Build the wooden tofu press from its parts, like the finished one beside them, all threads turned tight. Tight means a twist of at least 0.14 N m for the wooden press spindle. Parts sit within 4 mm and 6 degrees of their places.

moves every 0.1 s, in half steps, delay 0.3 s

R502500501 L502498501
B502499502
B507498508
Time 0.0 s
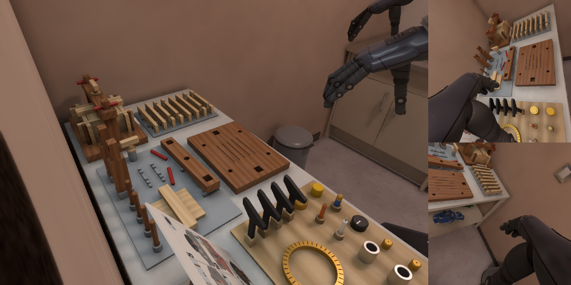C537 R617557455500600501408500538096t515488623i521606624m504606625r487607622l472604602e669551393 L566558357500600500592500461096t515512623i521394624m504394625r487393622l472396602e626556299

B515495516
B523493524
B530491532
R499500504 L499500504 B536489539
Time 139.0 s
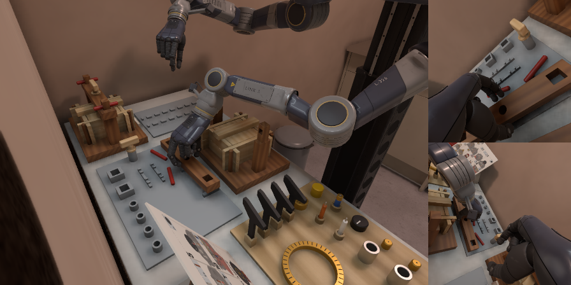C537 R468578458495598479479479405021t515522624i515572625m506543574r490540566l478539560e532561536 L478627402502600493582502557048t515485625i523421626m506422626r490460566l479461560e562578372

Lt499500500i500506500m500500499
Lt500497499i500503499m500502499
Lt500488498i500505498m500505498r500499498l500499498
Lt502480496i499508498m500509498r500500497l500500497
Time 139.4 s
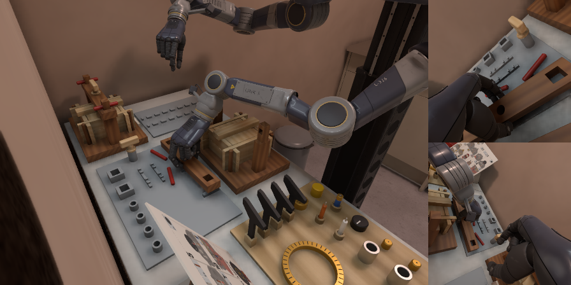C537 R468578458495598479479479405021t515522624i515572625m506543574r490540566l478539560e532561536 L478628402502600493582503557039t515483625i523428626m506428626r490460566l479461560e563579372

L504494499t502478495i499509498m500510497r500500497l501500497
L504476499i499510498m500510497r500500497l501500497
L506454500501500502500i499511498m500511497r500500497
L517428505503500505500r500500497l500500498e495482480
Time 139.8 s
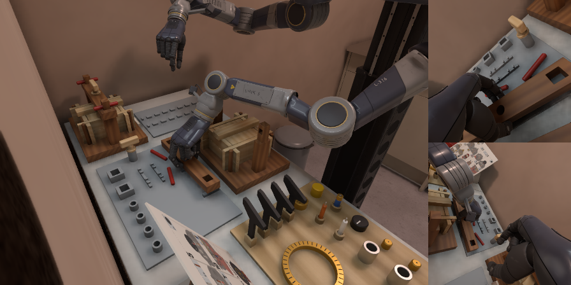C537 R468578458495598479479479405021t515522624i515572625m506543574r490540566l478539560e532561536 L478628402502600493582502557037t515481624i524429625m506429625r490460564l479461558e563579372

L533412509502502507500r500500497l500500498e498482472
L544406513502502507500e499486475
L553406518504500507500r500499497l500499498e499488481
L559410519504500507500e498486485
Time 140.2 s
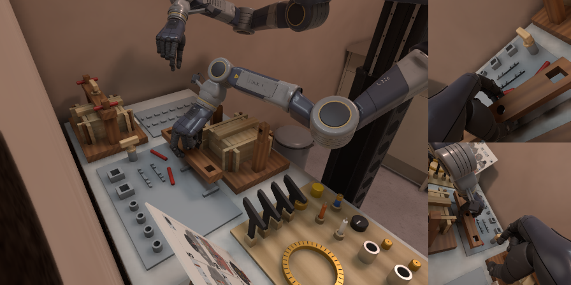C537 R468578458495598479479479405021t515522624i515572625m506543574r490540566l478539560e532561536 L481615403498600494583505556037t515481624i524429626m507429625r491460560l479461554e562576368

L563414520503502505500
L567416521503502505500r499499499l500499499
L571420523502500507500
L572430525502500507500e489480501
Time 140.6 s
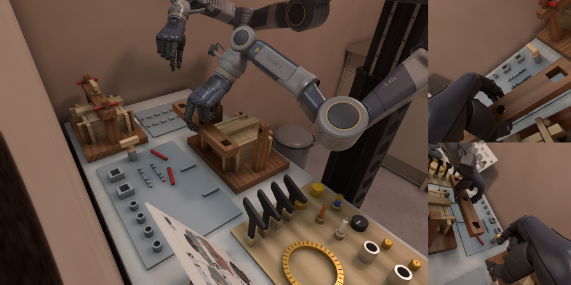C537 R468578458495598479479479405021t515522624i515572625m506543574r490540566l478539560e532561536 L493595407493600497583508556037t515481624i524429626m507429625r491459557l479460552e562574364

L569436526503502505500r500498499l500499499e482444484
L570452524503502505500e481408463
L569474522503500505500e487402459
L554504516505500506500e497432468
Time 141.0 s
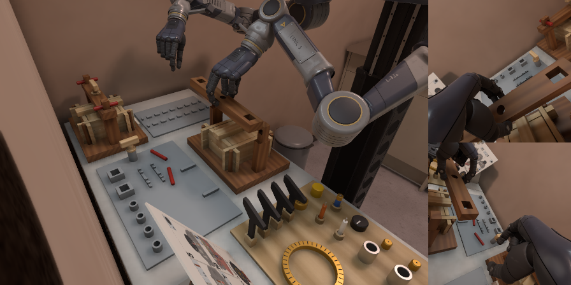C537 R468578458495598479479479405021t515522624i515572625m506543574r490540566l478539560e532561536 L506582412488599499583511555037t515481624i524429626m507429625r490458557l478459551e561571363

L531528507505502506500e505470476
L516526503e505494489
L506512500e502500499
L504502501500500500500e500498500
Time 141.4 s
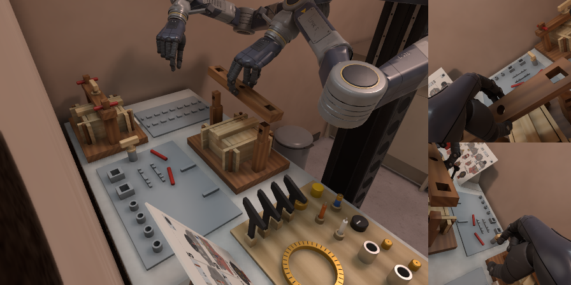C537 R468578458495598479479479405021t515522624i515572625m506543574r490540566l478539560e532561536 L518579416483598501582514555037t515481624i524429626m507429625r490457556l478458551e559554356

hold
hold
L502498499498498499500
L501500498496498501500e496488505
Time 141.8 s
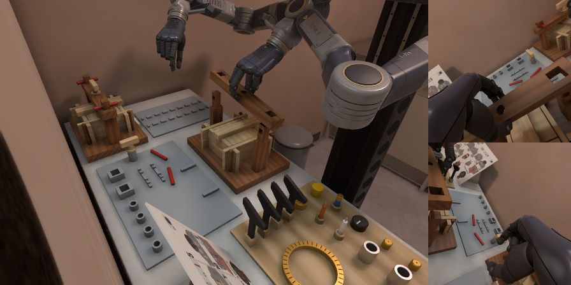C537 R468578458495598479479479405021t515522624i515572625m506543574r490540566l478539560e532561536 L518582416482598502583514555037t515481624i524429626m507429625r490457556l478458551e559553354

L498504499e497480503
L494506500e498480499
L491508502t503479496m499511496e499484498
L489508503e498484499
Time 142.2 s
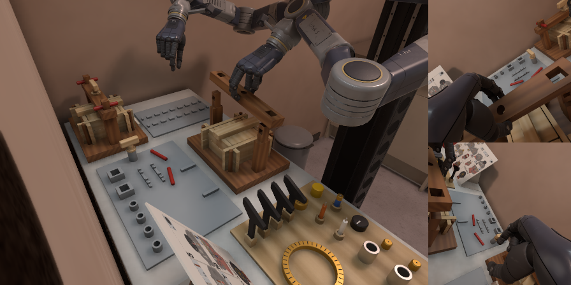C537 R468578458495598479479479405021t515522624i515572625m506543574r490540566l478539560e532561536 L518582416482598500582515555037t515481624i524429626m507429625r490457556l478458551e559552355

L493512502501500498500e499486504
L500514500500500494500e499490502
L507512498498502491500e499488502
L509510498498502491500e499484496
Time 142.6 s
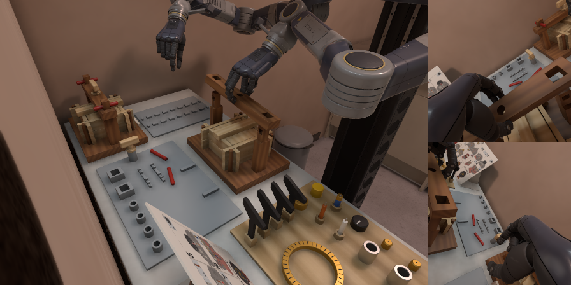C537 R468578458495598479479479405021t515522624i515572625m506543574r490540566l478539560e532561536 L515585416482598500582515555037t517481624i524429626m506430625r490457556l478458551e559548355

hold
L504500499
hold
Lt500479495m500510497
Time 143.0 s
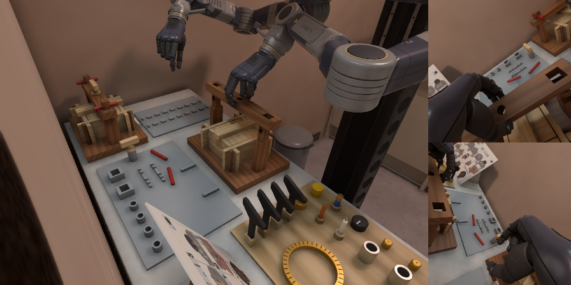C537 R468578458495598479479479405021t515522624i515572625m506543574r490540566l478539560e531562536 L516587416488599499583511554037t517481625i524429626m506430625r490457556l478458551e558545355

hold
L505492497
L507480498501500502500e502478494
L511470497504500507500e505462489
L516466496505500512500e508454488
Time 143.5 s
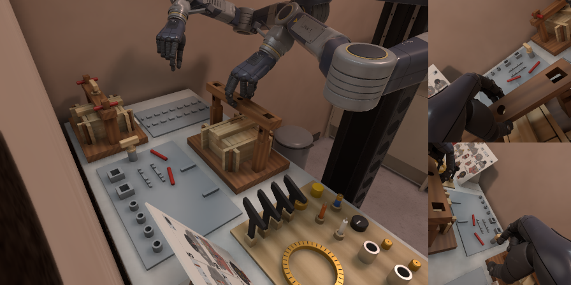C537 R468578458495598479479479405021t515522624i515572625m506543574r490540566l478539560e531561536 L516587416488599499583510554037t516481624i524429626m506430625r490457556l478458551e558545355

L515476498504500509500e506466493
hold
L502496499
hold
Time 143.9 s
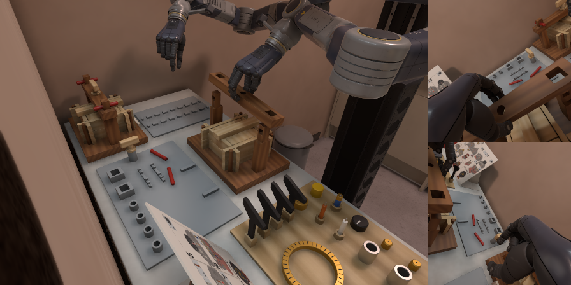C537 R468578458495598479479479405021t515522624i515572625m506543574r490540566l478539560e532561536 L518581416482598502583514555037t516481624i524429626m506429625r490457556l478458551e560536352

hold
hold
hold
L504496499
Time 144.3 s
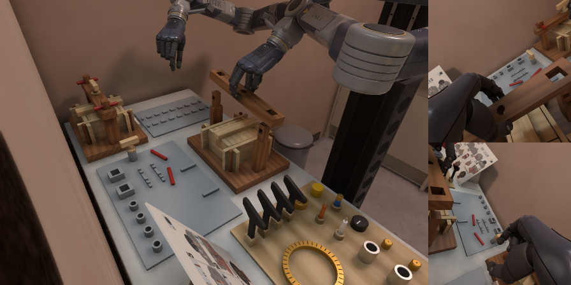C537 R468578458495598479479479405021t515522624i515572625m506543574r490540566l478539560e531561536 L518581416482598502582514555037t516481624i524429626m506429625r490457556l478458551e560536352

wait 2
L502504499
L500508500
L498508501
L493508502
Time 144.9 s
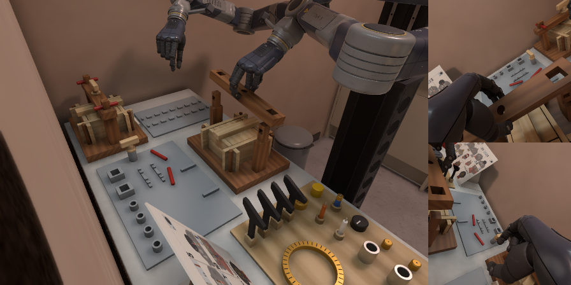C537 R468578458495598479479479405021t515522624i515572625m506543574r490540566l478539560e531561536 L518581416482598502583514555037t516481624i524429626m506429625r490457556l478458551e560536352

L489508501
L489510501500502500500
L496514501499502496500
L504514499498500491500
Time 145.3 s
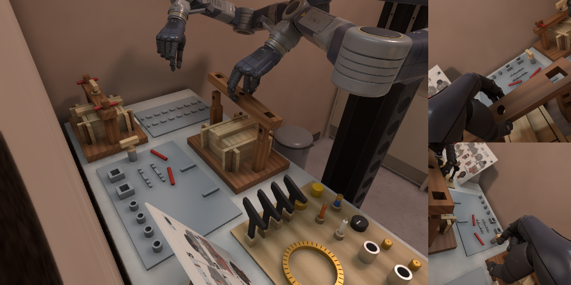C537 R468578458495598479479479405021t515522624i515572625m506543574r490540566l478539560e531561536 L517584416482598502582514555037t516481624i524429626m506429625r490457556l478458551e560537353

L508510500498502491500
L507506498500502494500
L507504498
L504500499
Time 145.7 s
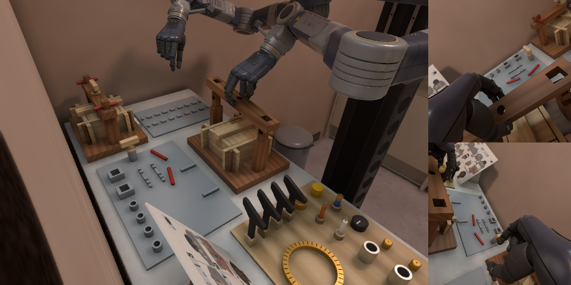C537 R468578458495598479479479405021t515522624i515572625m506543574r490540566l478539560e531561536 L516587416486599501584511554037t516481624i524429626m506429625r490457556l478458551e559539353

L502498499498500499500
hold
hold
L504500501
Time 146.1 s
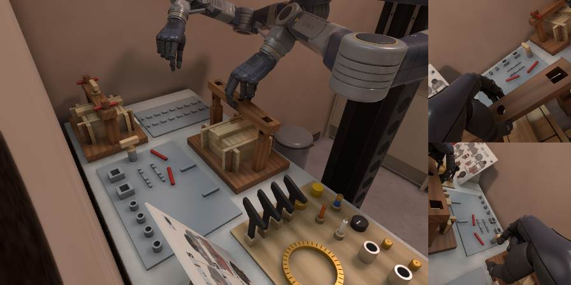C537 R468578458495598479479479405021t515522624i515572625m506543574r490540566l478539560e531561536 L516588416489599501584509553037t516481624i524429626m506429625r490457556l478458551e559540353

L502502501
L499504502500498500500
L494506505501496498500
L497506503500498494500
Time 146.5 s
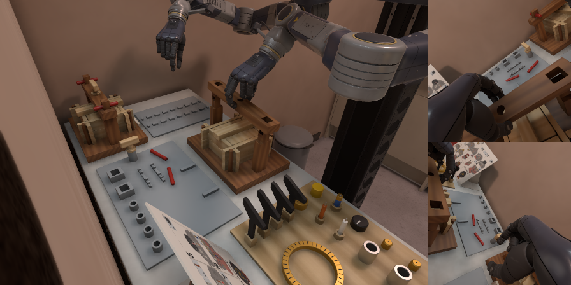C537 R468578458495598479479479405021t515522624i515572625m506543574r490540566l478539560e531561536 L516588416489599500584509553037t516481624i524429626m506429625r490457556l478458551e559540353

L501504498500502492500e501498498
L503500497
hold
L504498499500500500500
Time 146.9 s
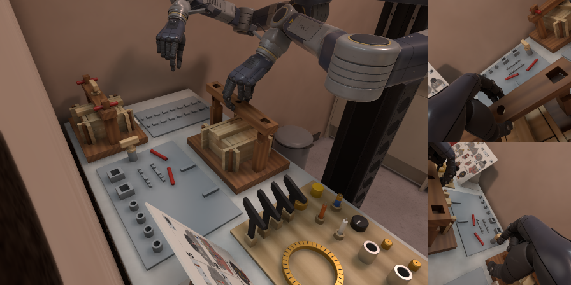C537 R468578458495598479479479405021t515522624i515572625m506543574r490540566l478539560e531561536 L515590417492600500584507554037t516481624i524429626m506429625r490457556l478458551e558541355

hold
L502498501
L500502500497500495500
L500510500496500491500
L502522501498500493500
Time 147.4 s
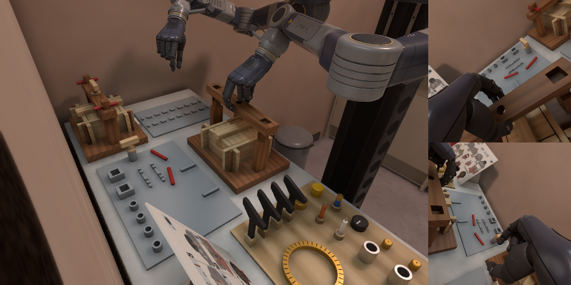C537 R468578458495598479479479405021t515522624i515572625m506543574r490540566l478539560e532561536 L515590417494600500584505554037t516481624i524429626m506429625r490457556l478458551e558540355

L502532499
L502532499e499512502
L502526499
L504518501
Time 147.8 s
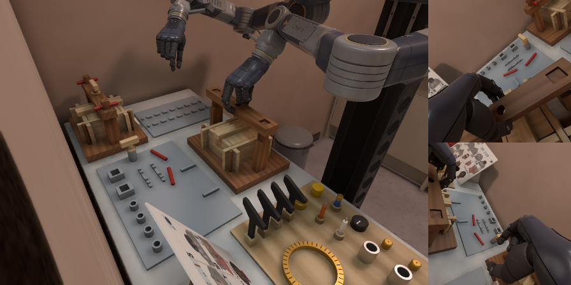C537 R468578458495598479479479405021t515522624i515572625m506543574r490540566l478539560e532561536 L515594417498600498584502554037t516481624i524429626m506429625r490457556l478458551e558543356

L504510499
L502504499
hold
hold
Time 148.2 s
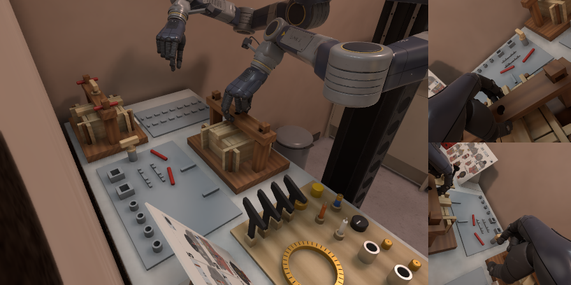C537 R468578458495598479479479405021t515522624i515572625m506543574r490540566l478539560e532561536 L515600417498600498584502554037t516481624i524429626m506429625r490457556l478458551e558545356

Lt501484497i499507498m499508497
L504498499t500495499i500502499m500503499
L504496499t500501500i500499500m500499500
L502494499t500502500i500498500m500498500
L502476501t500503500i500497500m500497500
L501458498500502500500t500504500i500496500m500496500
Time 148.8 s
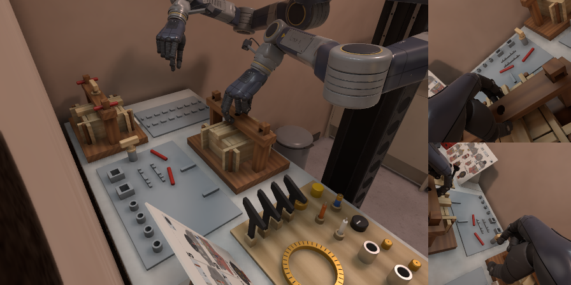C537 R468578458495598479479479405021t515522624i515572625m506543574r490540566l478539560e532561536 L515600416498600498584502554039t516483624i524428625m506428625r490457556l478458551e558545356

L487456488500506500500t500507500i500491500m500491500r500502504l500502504
L470466475500508500500t500504500r500501503l500501503e511476478
L450486458501510498500t500501500r500502506l501502505e515486471
L434504448501510498500r500501504l500500503e515502471
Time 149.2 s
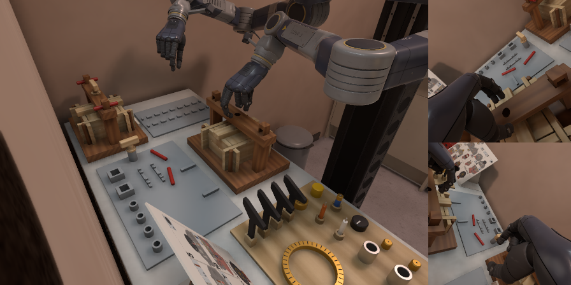C537 R468578458495598479479479405021t515522624i515572625m506543574r490540566l478539560e532561536 L513593416498600498585502552050t516487625i524423625m506423625r490458557l478459552e558542355

L429518444502510501500r500500504l500500503e514514475
L429528444502510501500r500500502l500500502e513516477
L432534447500510500500r500500502e511520482
L432536449499510502500r500500502l500500501e507522490
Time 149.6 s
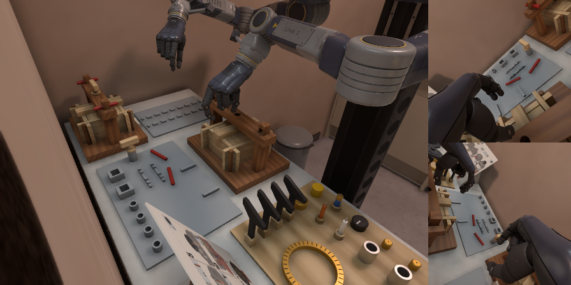C537 R468578457495598479479479405021t515522624i515572625m506543574r490540566l478539560e532561536 L500593405500600499589501545056t516489624i524418625m506418625r490459563l478460557e562541349

L432538447501510502500r500500502l501500501e503526497
L434542448502510501500r500501501e502526501
L437542451500510500500
L443544454500510500500l500501501
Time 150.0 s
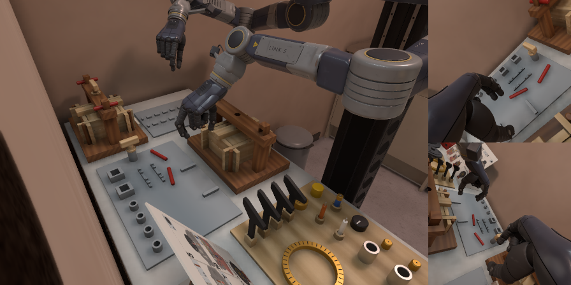C537 R468578458495598479479479405021t515522624i515572625m506543574r490540566l478539560e532561536 L486600395500600499592500539056t516489624i524418625m506418625r490459565l478460558e563544346

L454534464501510502500
L471526477501510502500
L488514490
L499504498
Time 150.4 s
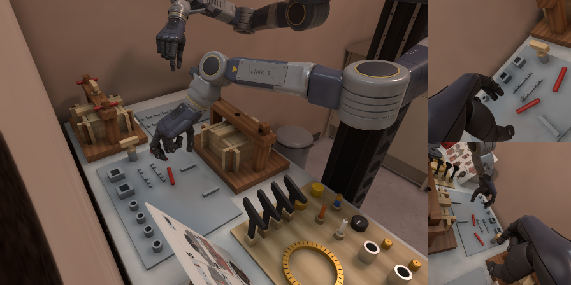C537 R468578458495598479479479405021t515522624i515572625m506543574r490540566l478539560e532561536 L472609385501600500595499532056t516489624i524418625m506418625r490460566l479461559e562549348

L502500501500500500500
hold
hold
L504498499
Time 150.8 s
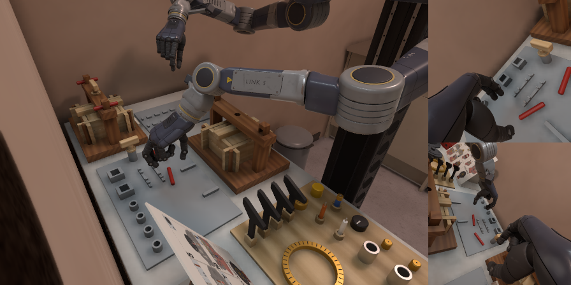C537 R468578458495598479479479405021t515522624i515572625m506543574r490540566l478539560e532561536 L469612383500600500596500529056t516489624i524418625m506418625r490460566l479461559e562552349

Lt499502501i499497501m500505498
Lt500509501i497489501m499518489
Lt499517500i494482500m499531472
Lt500519498i494482498m500531461
Lt500514497i495489497m502517464
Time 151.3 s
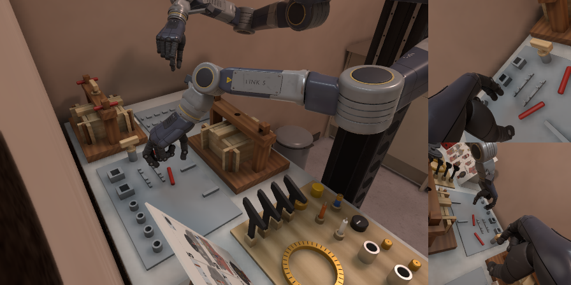C537 R468578458495598479479479405021t515522624i515572625m506543574r490540566l478539560e532561536 L469612383501600500596499529057t515490625i523415626m506422624r490460566l479461559e562552349

hold
hold
Lm500500497
hold
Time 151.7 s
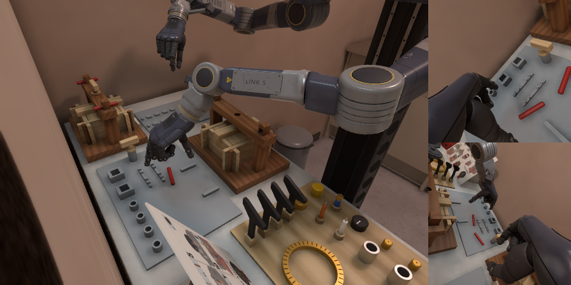C537 R468578458495598479479479405021t515522624i515572625m506543574r490540566l478539560e532561536 L469612383501600500596499529071t515511623i516395624m506456577r490460566l479461559e562552349

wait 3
L502516499t500487502i499512502
L502534499t500483500i499517499
L504554499t500484496i500515496e500520508
L504564501t500489490i500512487
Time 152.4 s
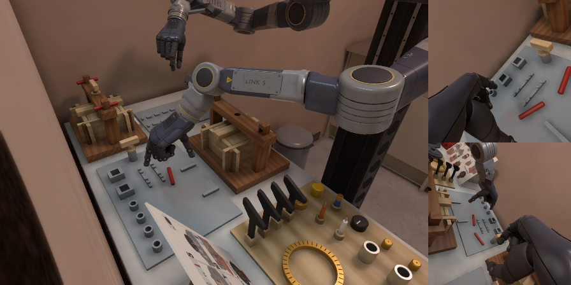C537 R468578458495598479479479405021t515522624i515572625m506543574r490540566l478539560e532561536 L469612383501600500596499529072t515512623i516394624m506456574r490460566l479461559e562552349

L504558501t501489484i501511484
L502542499499500502500t501489487i501510488
L502522499t501487492i502510495
Lt501490498
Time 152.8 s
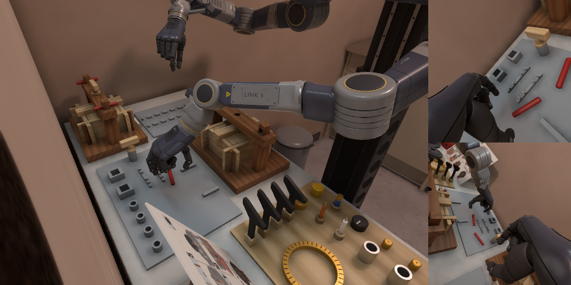C537 R468578458495598479479479405021t515522624i515572625m506543574r490540566l478539560e532561536 L469623383501600500596499529041t515492619i515416619m506456574r490460566l479461559e562557351

Lt501496499i501505500
L504498499i500504500
Lt500501500
Lt500498500
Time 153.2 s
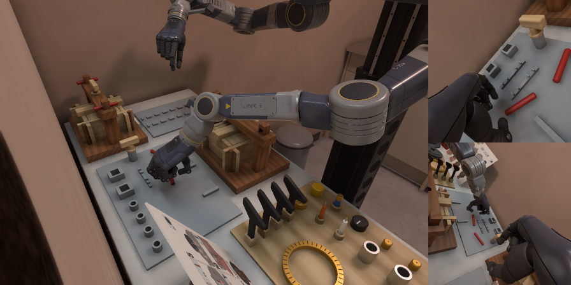C537 R468578458495598479479479405021t515522624i515572625m506543574r490540566l478539560e532561536 L469629383500600500596500529020t517477607i517429607m506456574r490460566l479461559e562560352

Lt500499500
Lt500497499i501504499m500500499l500500499
Lt499500500i500501500m500501500l501500500
Lt500496499i500504499m500500499r500499499l500500499
Lt500499501i499498501m500500501r500499500l500500501
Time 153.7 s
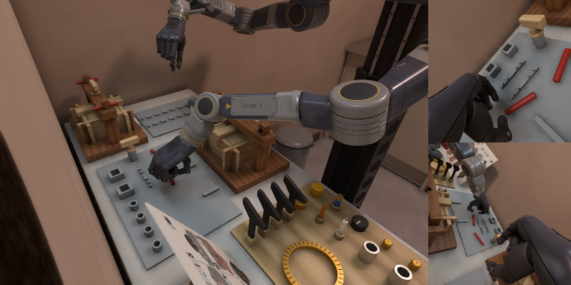C537 R468578458495598479479479405021t515522624i515572625m506543574r490540566l478539560e532561536 L469629383500600500596500529016t517475606i517433607m506456574r490460566l479461559e562560352

L502504499i500498501r500500501
L500520500
L499530502502498501500
L500528500
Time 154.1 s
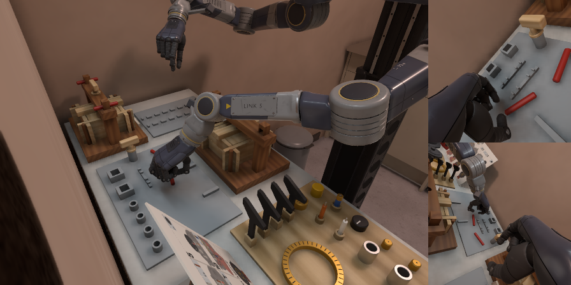C537 R468578458495598479479479405021t515522624i515572625m506543574r490540566l478539560e532561536 L469629383500600500596500529012t517473606i517434608m506456574r490459565l478461559e562561352

L502522499
L504514499
L502506499
L502502499
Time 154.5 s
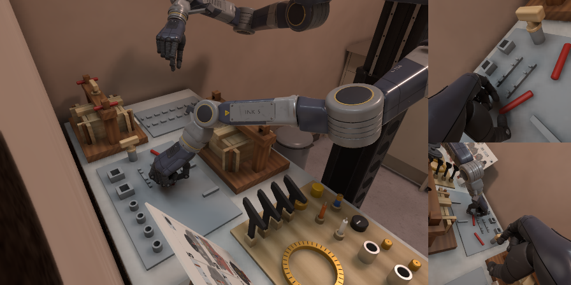C537 R468578458495598479479479405021t515522624i515572625m506543574r490540566l478539560e532561536 L468635383500600501596500530013t517473607i518433608m506456574r490460566l478461560e562564354

hold
hold
Lt501497500i500503500
Lt500495500i500505500
